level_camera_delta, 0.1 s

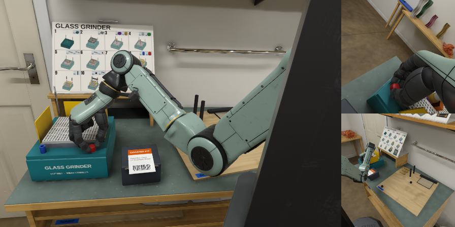R -221 390 558, 0 100 0, -89 0 -46, 11, tips 20 40 148, 31 70 150, 8 70 150, -14 52 67. Base. Camera 509, 2 44 90, 100 -5 0

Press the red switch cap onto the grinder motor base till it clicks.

R500501500500500500504t500498500i501501500m500502500r500500500 B500500500
